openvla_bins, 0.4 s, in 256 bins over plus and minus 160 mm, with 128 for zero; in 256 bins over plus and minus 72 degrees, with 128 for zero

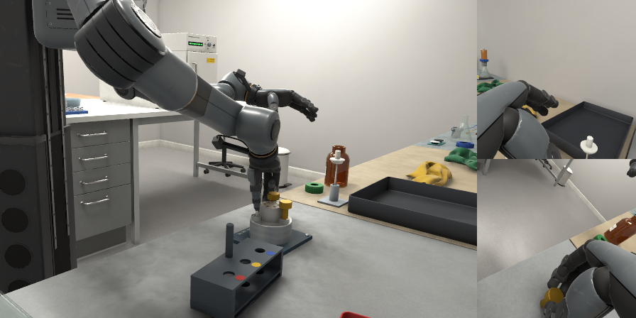R 48 102 951, -4 98 21, 27 -19 94, 15, tips 16 32 122, 25 64 124, 6 64 124, -13 40 64. L 158 -115 1131, 43 77 -47, -90 35 -25, 96, tips 17 13 122, 29 -106 123, 6 -107 125, -18 -107 121. Base. Camera 337, 4 -98 -21

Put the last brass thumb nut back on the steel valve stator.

130 86 118 129 117 125 1 126 113 138 129 136 132 128 135 132 128 128 125 128 128 128 128 128 128 255 128 128 128 128 128 128 128 128 128 128 128 128 128 128 128
